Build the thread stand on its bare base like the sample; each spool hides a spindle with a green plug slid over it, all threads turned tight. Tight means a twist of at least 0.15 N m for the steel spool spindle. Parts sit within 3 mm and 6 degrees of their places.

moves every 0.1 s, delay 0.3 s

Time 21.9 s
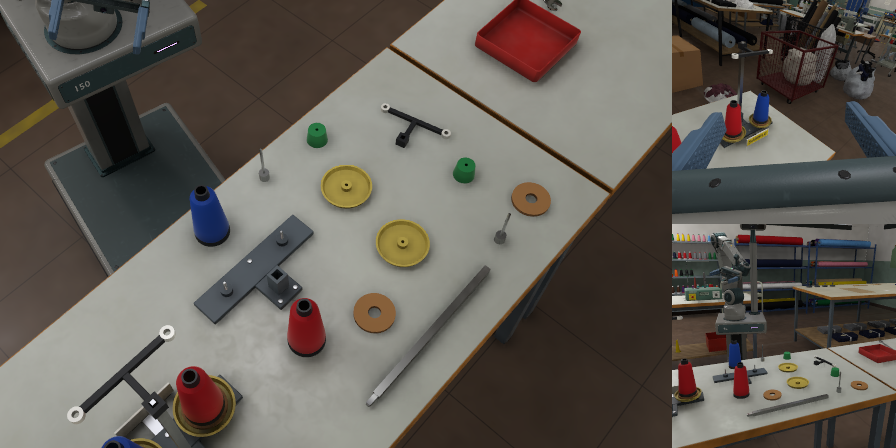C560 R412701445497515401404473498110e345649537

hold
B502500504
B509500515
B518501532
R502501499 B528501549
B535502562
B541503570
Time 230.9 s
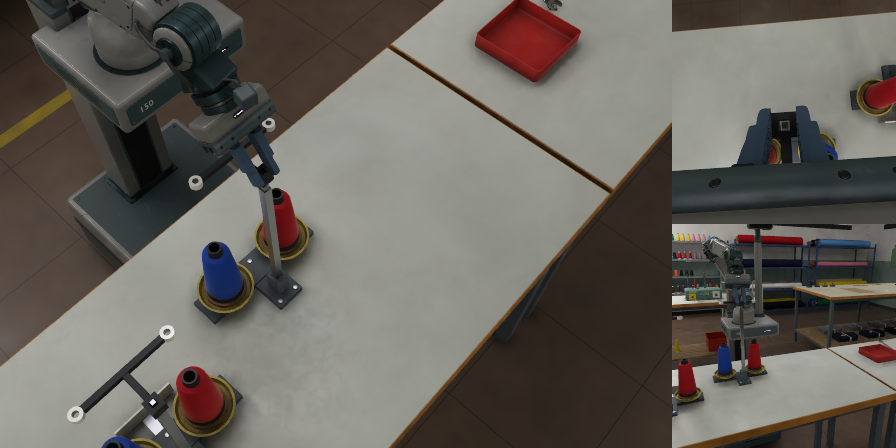C560 R478723398539584462432499427021e384663471

R503505498
R501503498
R499503500
R498503501499500499500
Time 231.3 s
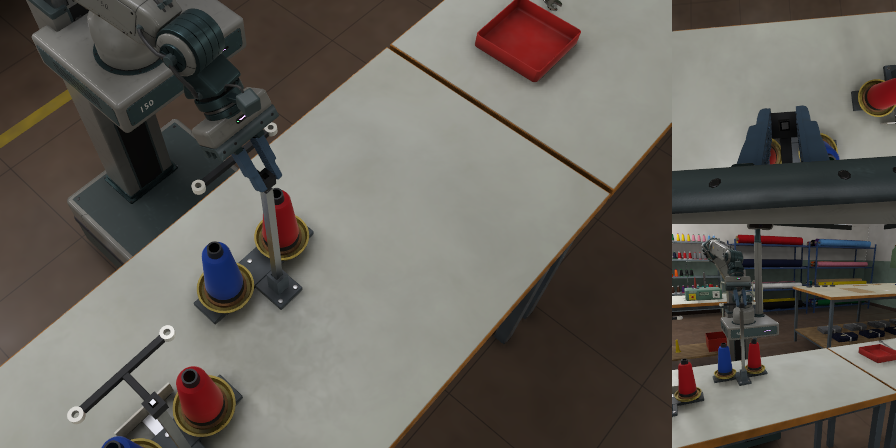C560 R479725398539584462432499426021e384663470

R497504502e494501501
R497504503499500499500e492501500
R498505503499499499500e493502499
R499505501e495503497
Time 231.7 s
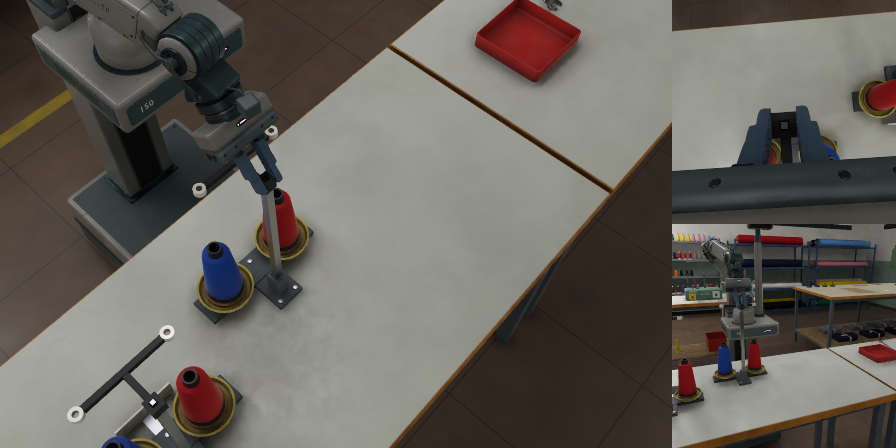C560 R478726397539584462432499426021e384664470

R500504500e497504496
Re498502497
R500500500
hold
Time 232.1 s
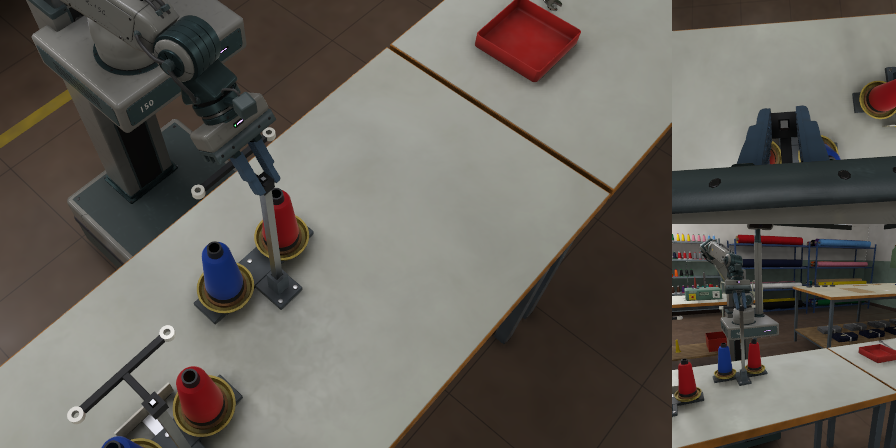C560 R478728398541582461433498426021e382664469

hold
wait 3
R500500500500500500518
hold
hold
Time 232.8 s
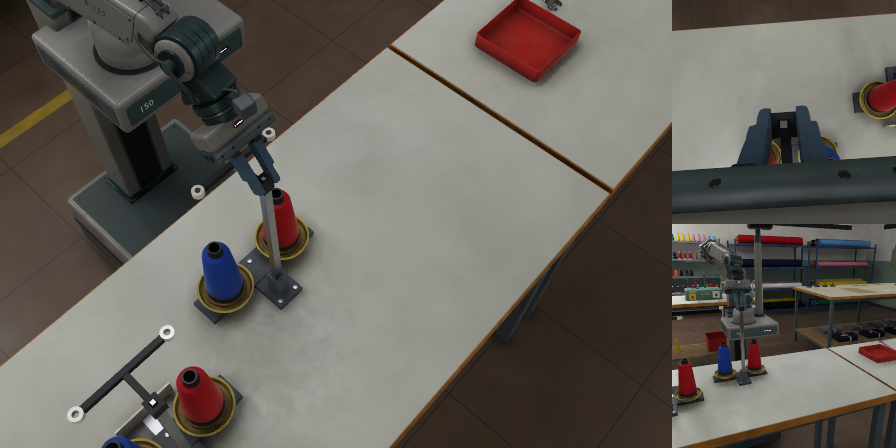C560 R477728398541583461433498426021e381665469

hold
R500499500
R498497502
R495492505
R489485511
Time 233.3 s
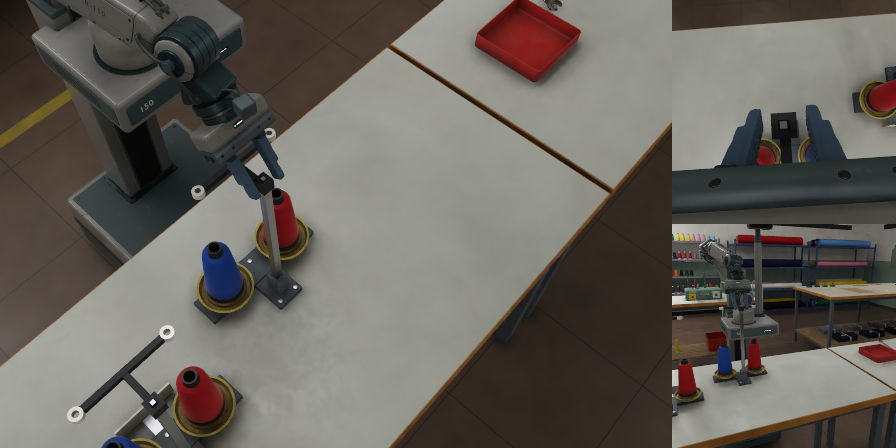C560 R477728398541583461433498426039e381665469

R483478515500501500505e481495515
R478471520e474496517
R476467522500500500510e469500515
R475466523e471500517
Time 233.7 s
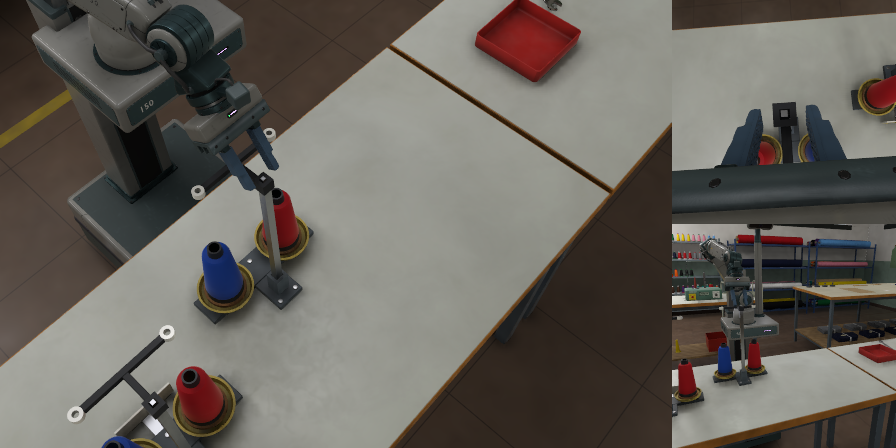C560 R475724401541583461433498426039e379663471

R477469521500500500506e473502514
R481474517
R485480513
R490487509
